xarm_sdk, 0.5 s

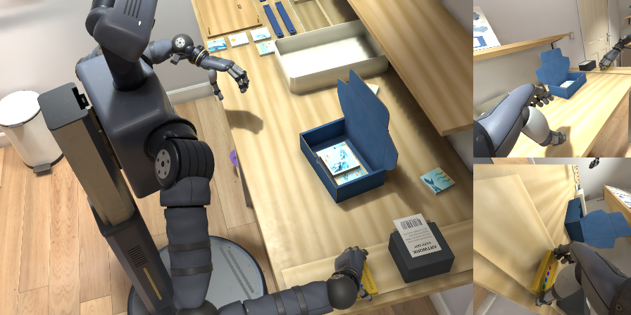R 367 -473 806, 51 -15 -85, 28 96 0, 88, tips 15 -6 125, 21 97 126, 4 96 126, -13 92 122, -27 93 108. L 362 216 926, 4 -57 -82, -71 56 -42, 70, tips 15 -4 124, 21 -89 125, 4 -89 125, -13 -90 122, -27 -91 109. Base. Camera -60 -965 2030, 21 63 -75, 88 -45 -13
right.set_servo_cartesian([367.2, -473.2, 805.6, -180.0, 32.0, 163.9])
right.set_gripper_position(775)
right.move_thumb(15.2, -6.0, 124.7)
right.move_index(21.1, 97.0, 125.9)
right.move_middle(3.8, 96.1, 125.6)
right.move_ring(-12.6, 91.6, 121.7)
right.move_little(-27.2, 92.7, 107.7)
left.set_servo_cartesian([362.3, 215.9, 926.3, -152.8, -22.6, -139.1])
left.set_gripper_position(619)
left.move_thumb(14.9, -4.4, 124.2)
left.move_index(20.9, -89.4, 125.3)
left.move_middle(3.8, -89.0, 125.2)
left.move_ring(-13.0, -89.6, 121.5)
left.move_little(-27.4, -91.0, 108.6)
base.move(0.0, 0.0, 0.0)

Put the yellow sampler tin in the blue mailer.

right.set_servo_cartesian([380.0, -449.3, 846.7, -180.1, 32.0, 164.3])
right.set_gripper_position(625)
right.move_thumb(15.6, 11.9, 127.0)
right.move_index(20.1, 87.0, 126.9)
right.move_middle(3.8, 87.9, 125.4)
right.move_ring(-12.7, 91.9, 121.7)
right.move_little(-27.4, 93.0, 107.5)
left.set_servo_cartesian([362.6, 215.8, 926.4, -152.8, -22.6, -139.1])
left.move_thumb(14.9, -5.0, 124.1)
left.move_index(21.1, -89.0, 125.1)
left.move_middle(3.8, -89.1, 125.1)
left.move_ring(-12.9, -89.1, 121.5)
left.move_little(-27.4, -91.2, 108.8)
